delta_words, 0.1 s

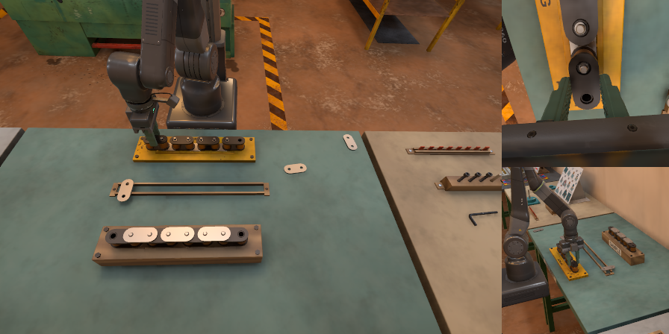R -267 565 523, 0 100 0, 5 0 -100, 33. Base. Camera 626, 4 80 60, 100 -5 0

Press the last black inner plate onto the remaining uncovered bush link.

R down 2 close 10 B500500500
